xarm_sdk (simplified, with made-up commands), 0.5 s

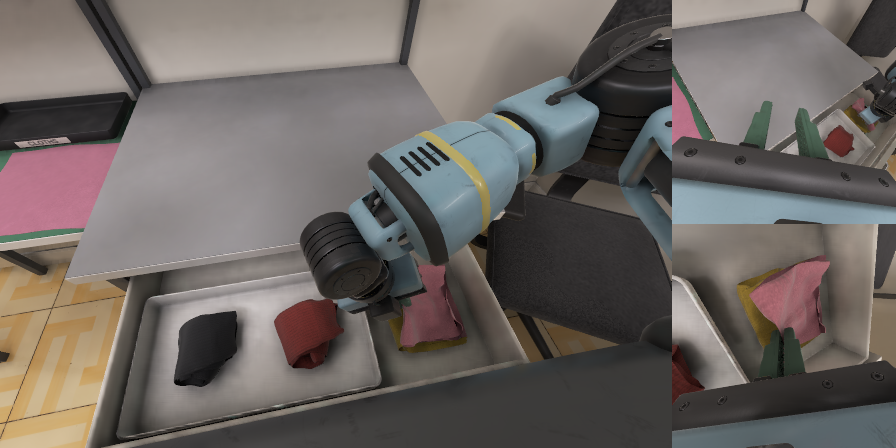R 363 -145 70, -2 -50 -87, -4 -86 50, 4. L 461 284 332, 61 -61 -51, -70 -71 1, 30. Base. Head -10 55. Camera 228 -13 511, 56 -10 -82, -17 -98 0
right.set_servo_cartesian([363.2, -144.6, 70.5, 149.9, -0.3, -2.3])
right.set_gripper_position(27)
left.set_servo_cartesian([461.4, 283.7, 331.6, 179.4, -59.5, -44.1])
left.set_gripper_position(232)
base.move(0.0, 0.0, 0.0)
head.move(-10.1, 55.1)

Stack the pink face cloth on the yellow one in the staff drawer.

right.set_servo_cartesian([362.7, -133.8, 52.2, 150.6, -1.1, -2.3])
right.set_gripper_position(25)
left.set_servo_cartesian([461.5, 284.0, 331.4, 179.4, -59.5, -44.1])
base.move(0.1, 0.0, 0.0)
